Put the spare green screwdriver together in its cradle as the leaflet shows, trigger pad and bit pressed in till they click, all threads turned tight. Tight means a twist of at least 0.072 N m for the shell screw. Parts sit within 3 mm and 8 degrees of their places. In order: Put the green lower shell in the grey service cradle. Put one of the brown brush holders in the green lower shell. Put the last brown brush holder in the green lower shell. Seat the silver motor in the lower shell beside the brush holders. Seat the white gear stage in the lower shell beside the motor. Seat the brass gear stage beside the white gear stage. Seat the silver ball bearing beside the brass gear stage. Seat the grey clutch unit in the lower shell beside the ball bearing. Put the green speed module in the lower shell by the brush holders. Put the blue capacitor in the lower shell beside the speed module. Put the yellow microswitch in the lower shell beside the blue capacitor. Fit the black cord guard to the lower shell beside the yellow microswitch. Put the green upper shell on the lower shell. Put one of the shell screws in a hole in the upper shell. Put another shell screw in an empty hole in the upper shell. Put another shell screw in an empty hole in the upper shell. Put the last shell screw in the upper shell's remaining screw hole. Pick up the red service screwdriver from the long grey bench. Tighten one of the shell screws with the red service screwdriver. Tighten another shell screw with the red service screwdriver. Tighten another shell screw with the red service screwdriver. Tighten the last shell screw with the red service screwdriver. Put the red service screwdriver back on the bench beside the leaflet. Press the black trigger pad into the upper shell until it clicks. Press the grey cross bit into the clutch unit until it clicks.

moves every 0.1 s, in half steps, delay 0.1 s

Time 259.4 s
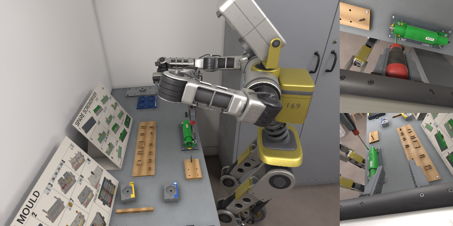C531 R480641539496547412400500505050e551614567 L518645475501600500485500599029e499571408

L498500499499378502500
L501500498500380500500e511474505
L501500498500380500500
L501498498500378500500
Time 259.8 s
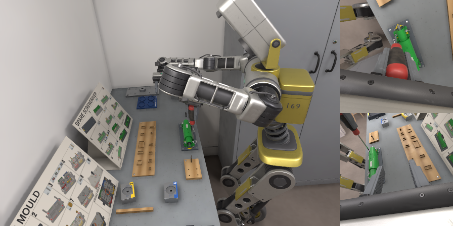C531 R480641539496547412400500505050e551614568 L517645475500600500413500550029e501566409

L500498500500378500500e515470506
L500500500500378500500
L500500500499378502500
L501500498499378502500
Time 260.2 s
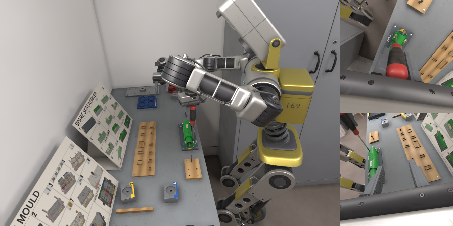C531 R480641539496547412400500505050e551614567 L517645475501600500407501463029e504560410

L501498498500380500500e525464513
L502500501500382500500
L502500501500390500500
L500500500500408500500
